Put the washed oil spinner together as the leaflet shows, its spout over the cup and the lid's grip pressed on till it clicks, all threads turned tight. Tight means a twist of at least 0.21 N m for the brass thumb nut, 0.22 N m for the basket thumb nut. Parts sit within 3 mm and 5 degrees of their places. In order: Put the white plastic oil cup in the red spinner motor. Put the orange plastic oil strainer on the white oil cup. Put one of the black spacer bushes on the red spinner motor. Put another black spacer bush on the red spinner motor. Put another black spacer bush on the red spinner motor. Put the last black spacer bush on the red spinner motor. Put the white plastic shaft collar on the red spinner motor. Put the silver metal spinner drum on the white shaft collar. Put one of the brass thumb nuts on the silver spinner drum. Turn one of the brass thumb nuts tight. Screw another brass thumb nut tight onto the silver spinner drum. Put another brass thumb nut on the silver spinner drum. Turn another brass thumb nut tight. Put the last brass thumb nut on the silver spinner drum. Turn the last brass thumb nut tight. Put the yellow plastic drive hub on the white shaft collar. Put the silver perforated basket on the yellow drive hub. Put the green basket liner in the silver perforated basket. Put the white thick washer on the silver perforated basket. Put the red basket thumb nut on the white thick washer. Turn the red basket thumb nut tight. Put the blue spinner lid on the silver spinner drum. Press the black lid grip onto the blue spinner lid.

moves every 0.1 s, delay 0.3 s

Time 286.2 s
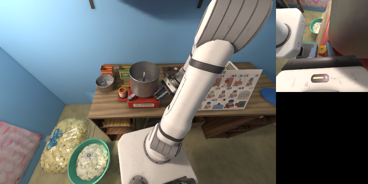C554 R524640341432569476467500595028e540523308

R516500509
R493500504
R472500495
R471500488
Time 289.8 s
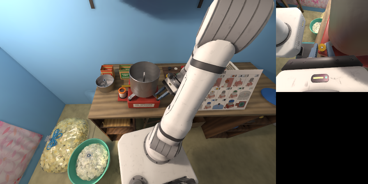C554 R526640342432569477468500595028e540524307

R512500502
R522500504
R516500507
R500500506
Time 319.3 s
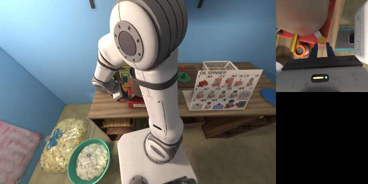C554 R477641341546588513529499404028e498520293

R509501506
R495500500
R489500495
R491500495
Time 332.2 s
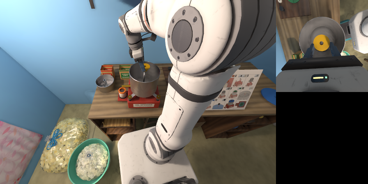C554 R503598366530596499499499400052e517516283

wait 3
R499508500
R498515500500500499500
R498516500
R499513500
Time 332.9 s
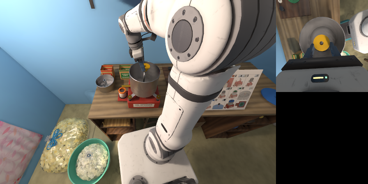C554 R503599367530596499499499400052e517516283

R500512500
R500512500
R500513500
R500514500
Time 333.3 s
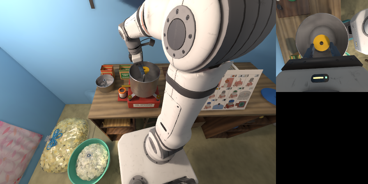C554 R502605366531595499499499400052e516516286

R500518500
R500524500
R500530500
R500533500
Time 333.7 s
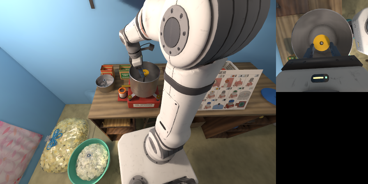C554 R502611367531595499499499400052e515516288

R499534500
R499533500
R500528500
R500521501
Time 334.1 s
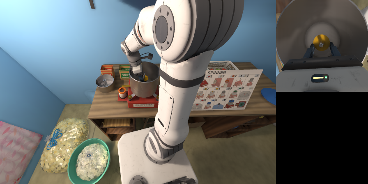C554 R502625366531595499499499400052e513518293

R500512501
hold
hold
R500501500500500500512
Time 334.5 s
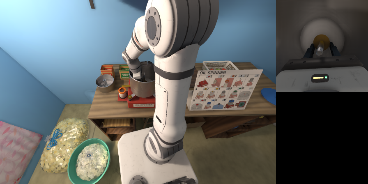C554 R502636366530595499499499400052e511520300

hold
hold
hold
hold
hold
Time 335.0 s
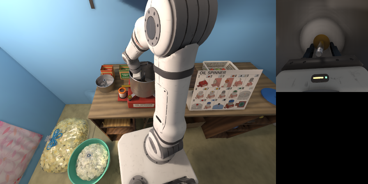C554 R502636366530595499499499400059e510520300

R500488500
R500470500
R500455500
R500449499
R501447500
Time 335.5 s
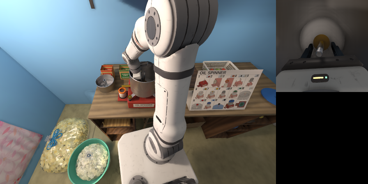C554 R502634366530595499499499400064e511519299

R501447500
R495450501
R486454505
R473470510
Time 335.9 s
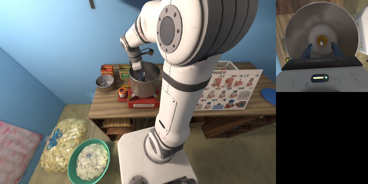C554 R502613366530595499499499400064e515517289

R461494514500500500500
R454512517
R453520518
R454522517
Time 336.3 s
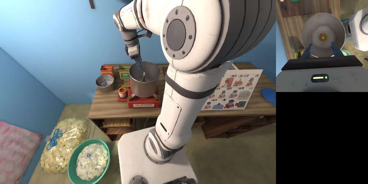C554 R496595369530595499499499400064e515516287

R454523516501499501500
R454523516
R455523517
R455523517
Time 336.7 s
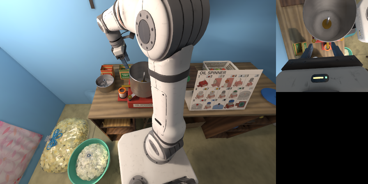C554 R477601376531595499499499400064e505520300

R455523516
R455523516
R456523516500499501500
R457525516
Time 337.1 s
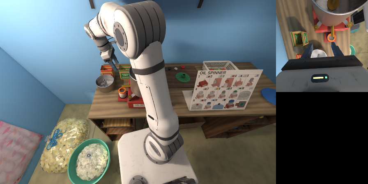C554 R457611384530595500500500400064e492528312

R459529515
R465536513
R474542510
R484542506
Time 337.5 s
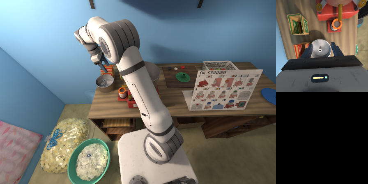C554 R438622391530595500501500400064e479540322

R492537503
R497526501
hold
R500502500
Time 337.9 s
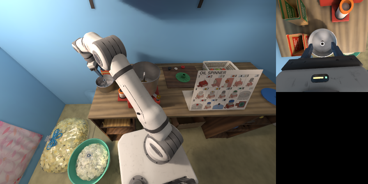C554 R426639395530595500501499400064e468553330

R501499500500499500500
hold
hold
hold
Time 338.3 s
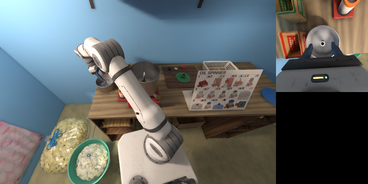C554 R425645396530596500501500400064e467556331

R500500499
R500506499500500500474
R501516499
R502525499
R501528500
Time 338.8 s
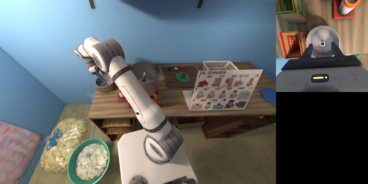C554 R426646395530596500502500400064e467555331

R500526500
R500521500
R500513500
R500506499
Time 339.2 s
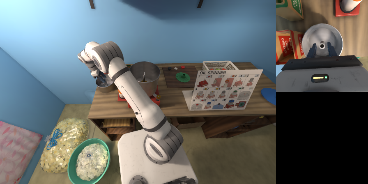C554 R426656395530595500502500400038e465559333

hold
R500499500
hold
hold
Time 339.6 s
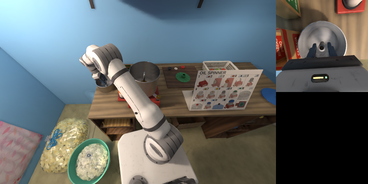C554 R426661395530595500502500400038e464561334

R500500500500500500477
hold
hold
hold
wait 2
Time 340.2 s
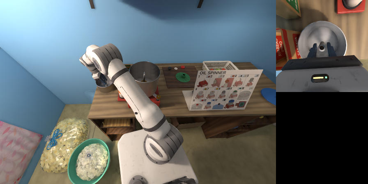C554 R426661395530595500502500400030e464561334

R500497500501500500493
R501484499501500500504
R503469497
R508458492
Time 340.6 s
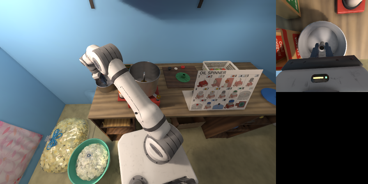C554 R426661395530595500502499400021e464561334

R513453487
R517452483
R520453481
R520455480
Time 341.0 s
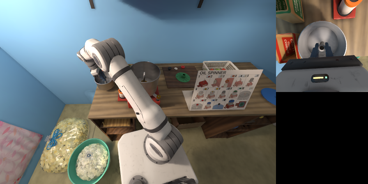C554 R428648393530596501502500400021e467555331

R520455480499501500500
R520455480
R520455481
R520455480
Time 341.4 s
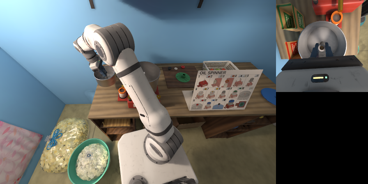C554 R436628385529596501502500400021e476540321

R520455480
R521456481500501500500
R523457481
R528460482
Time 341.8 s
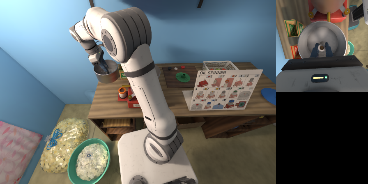C554 R445609376529596500501500400021e487530311

R532463484
R539469486
R544476490500501500500
R548487494
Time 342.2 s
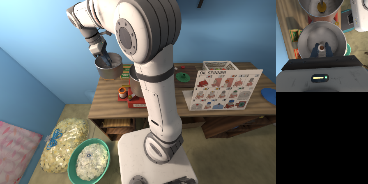C554 R456591368529596500500500400021e497522300

R550496498
R550504502
R548509505
R540512506500500499500
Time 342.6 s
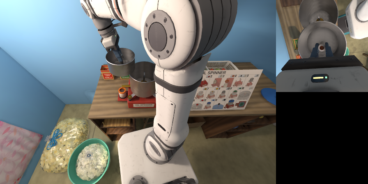C554 R475583364528596500499500400021e509517289

R530512505
R516507503
hold
R500499501
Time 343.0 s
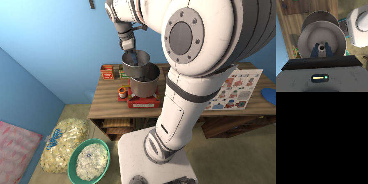C554 R494588366529596499499500400021e516516283

hold
hold
hold
hold
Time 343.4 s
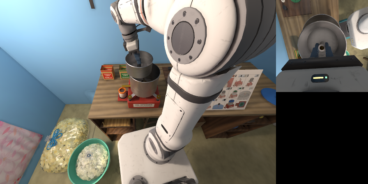C554 R497589366529596500499500400021e517516283

R510499500
R519499500
R521499500500500499500
R517500500
R509505500
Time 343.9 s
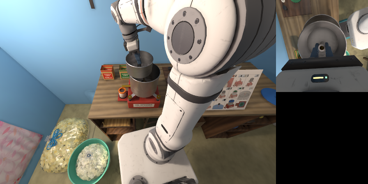C554 R498589366529596500500500400021e517516282

R503510500
R500512500
R500512500
R500511500
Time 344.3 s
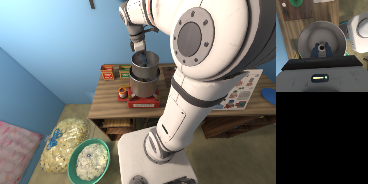C554 R505590366530595499499500400021e518515281

R500510500
R500510500
R500511500
R500513500
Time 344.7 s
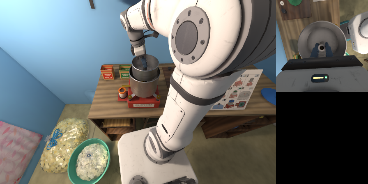C554 R505595366530595500499500400021e518516282

R499516500
R500520500
R500524500
R500528500
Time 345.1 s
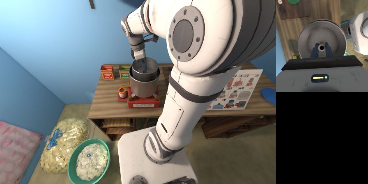C554 R505601367530595500499500400021e517516283

R499529500
R499525500
R500519500
R500509500
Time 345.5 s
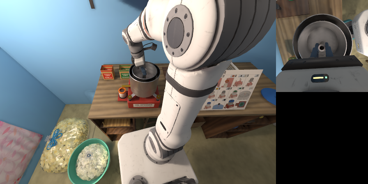C554 R505611366530595499499500400021e516516287

R499502500
hold
hold
R500501500500500500531
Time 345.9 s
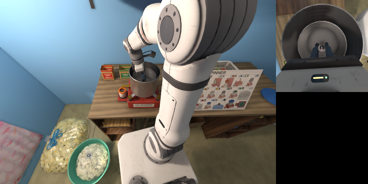C554 R505620366530595499499500400021e515517291

hold
hold
hold
hold
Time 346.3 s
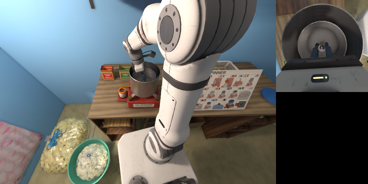C554 R505620367530595499499500400022e515517291

hold
hold
hold
R500490500
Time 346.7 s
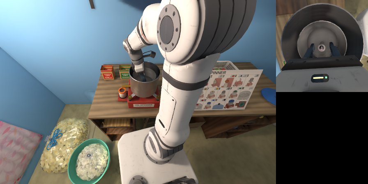C554 R505620366530595499499500400052e515517291

R500471500
R500456499
R501450499500501501500
R509454505500502501500
R522463512500503501500
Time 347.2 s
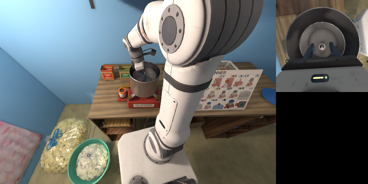C554 R505615366530595499499500400052e516517288

R533480518499503501500
R540499522499503501500
R542513525500504501500
R543518525501504501500
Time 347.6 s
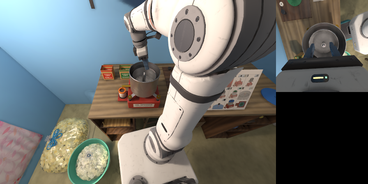C554 R509595369528596499497500400052e518516283

R543519524501503501500
R542519524500503501500
R542520524500503501500
R542520524501504501500
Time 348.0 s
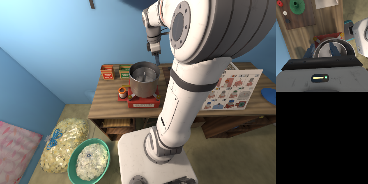C554 R527598379526597497491499400052e520517291

R542519524501504501500
R542519524501503501500
R542520524501503501500
R542519524501503501500
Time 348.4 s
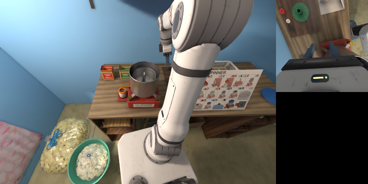C554 R545606388523597496486499401052e524520303

R542519524501503501500
R542519524500504501500
R542519524500504501500
R542518524501503501500
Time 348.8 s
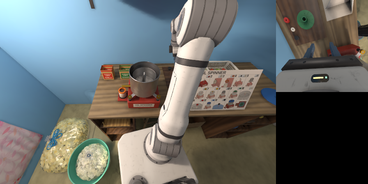C554 R564615399521598496481500402052e531526316

R541520523501503501500
R540522523501503501500
R537528521501503501500
R532534518501504501500
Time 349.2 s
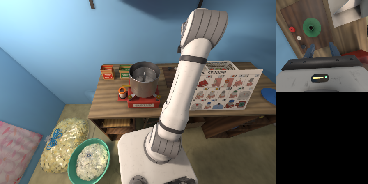C554 R582623409519598495476499403052e542535329

R523541513501504501500
R514547508501503501500
R507545504501502501500
R502538502501502501500
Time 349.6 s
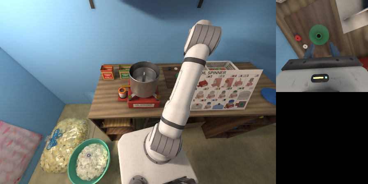C554 R598635418516599494471499404052e552548340

R500526500
R500511500
hold
R500499500
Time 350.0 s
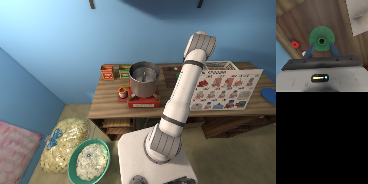C554 R602654420514599495467500406052e557558346

hold
hold
hold
R499512500
R499525500
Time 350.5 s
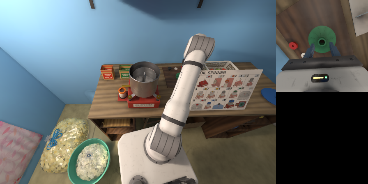C554 R602657420514599495467500406052e557559347

R500528500
R500522500
R500512500
hold
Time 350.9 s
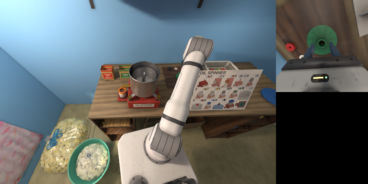C554 R602664420514599495467500406052e558561348

hold
hold
hold
R500500500500500500479
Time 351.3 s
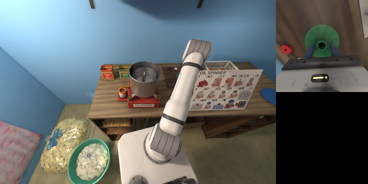C554 R602668420514599495467500406052e559564350

hold
hold
hold
hold
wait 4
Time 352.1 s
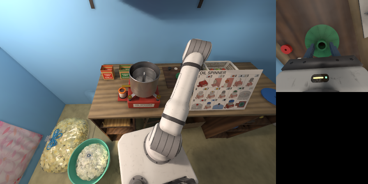C554 R602668420514599495467500406049e559564350

hold
R500497500500500500495
R500484499
R498469498
R494457494500503500500
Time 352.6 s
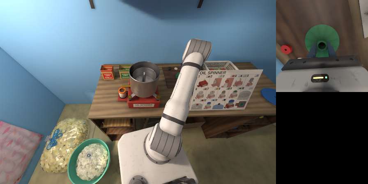C554 R602668420514599495467500406035e559564350

R490452489500505500500
R485453484500506500500
R481455480500506500500
R479457478499506500500
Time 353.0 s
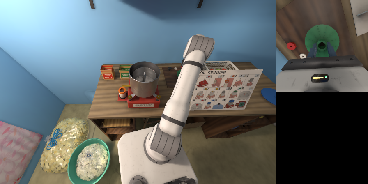C554 R601657419514599495465500406035e557558346

R477459476499506500500
R476461475500506500500
R475461474500506501500
R474462474499506501500
